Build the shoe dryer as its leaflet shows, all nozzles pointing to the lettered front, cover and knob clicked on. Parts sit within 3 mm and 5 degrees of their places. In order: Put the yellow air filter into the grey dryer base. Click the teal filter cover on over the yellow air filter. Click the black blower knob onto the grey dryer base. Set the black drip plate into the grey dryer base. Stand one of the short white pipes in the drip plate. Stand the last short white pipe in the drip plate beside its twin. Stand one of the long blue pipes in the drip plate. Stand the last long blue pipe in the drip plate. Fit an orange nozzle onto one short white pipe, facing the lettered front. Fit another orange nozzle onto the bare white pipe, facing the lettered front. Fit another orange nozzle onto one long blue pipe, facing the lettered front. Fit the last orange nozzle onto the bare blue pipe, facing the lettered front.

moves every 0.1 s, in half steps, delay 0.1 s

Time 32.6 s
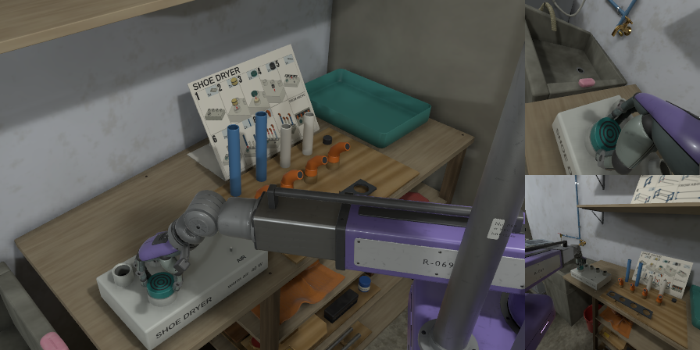C537 R448704428500600500404500529051t515513622i525579623m506579623r492528565l483531557e500651417

R502504500t503537488i498480496m499478493
R502506500t503538488i498479497
R502510500l501500500
R502514500i498480497
R502518500
R502522500
R504524501i497479496m500478493
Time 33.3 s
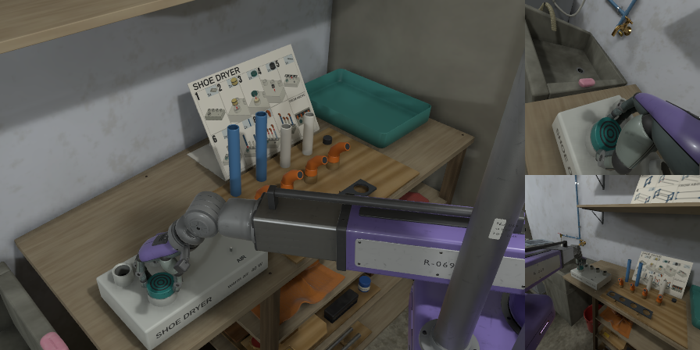C537 R448704428500600500404500529050t515513622i525578623m506578623r492529564l483531556e500652417

R504526501
R504526501
R504526501500500498500
hold
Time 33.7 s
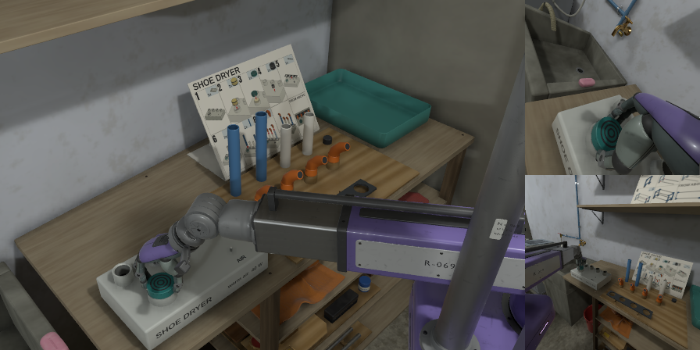C537 R448705428500600500404500529050t515513623i525578623m506578622r492529564l483531556e500652417

hold
hold
R502508500
R502496500
R502494500
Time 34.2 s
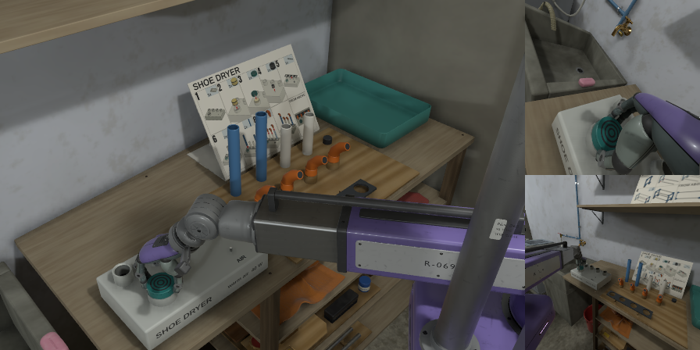C537 R448705428500600500404500529050t515513623i525578623m506578622r492529564l483531556e500652417

R504494501
hold
R504494501
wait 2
R502496500t502521496i499490499m500489498
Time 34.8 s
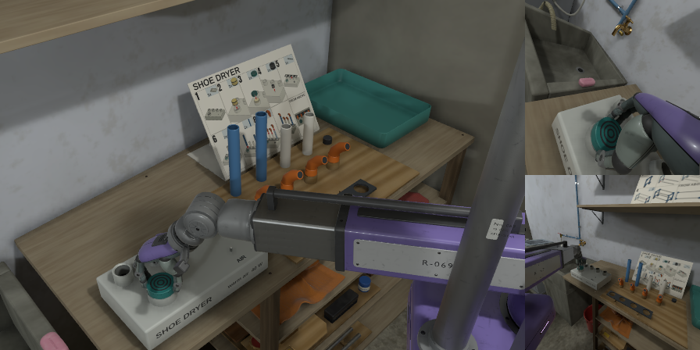C537 R448704428500600500404500529051t515512623i525578623m506579623r492529564l483531556e500651417

Rt500499500i500499500m500499500r500500501
Ri500501500m500501500r500500499
R502498500r500500499
Rt500500499i500501500m500501500r500500499
hold
Rt500496500i499505500m500504500r500500501l500500501
R502496500t500493500i499509500m500509500r499501505l499500505
R502484500i499509500m501510500r499501506l500499507
